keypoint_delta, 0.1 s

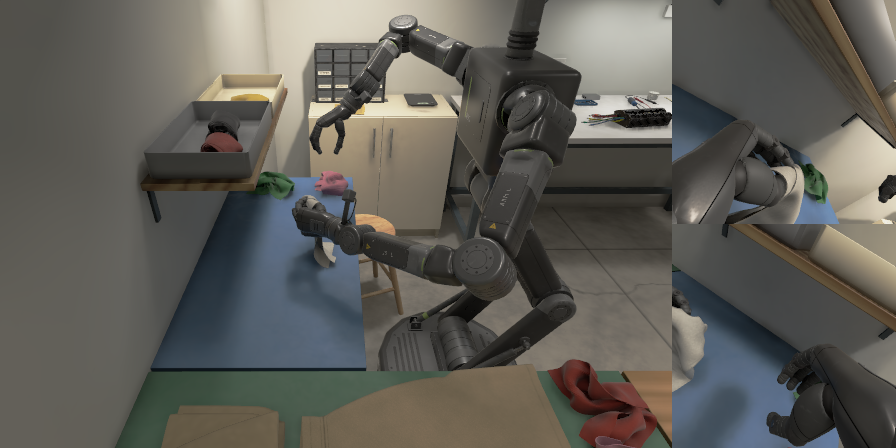R -26 517 1210, -7 97 -21, -98 -10 -15, 37, tips 14 21 124, 21 73 125, 4 73 125, -13 73 122, -28 75 109. L -74 569 972, -11 12 99, 99 1 11, 0, tips 16 -44 122, 21 -58 125, 4 -56 124, -13 -54 122, -27 -56 109. Base. Camera 1538, 0 55 84, 100 0 0

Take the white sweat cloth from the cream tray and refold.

R500500500505500501496499499t500500500i500500500m500500500r500501500 L478517497500501501500501501t501494498i500506498m500502499r500499500l500500500 B500500500
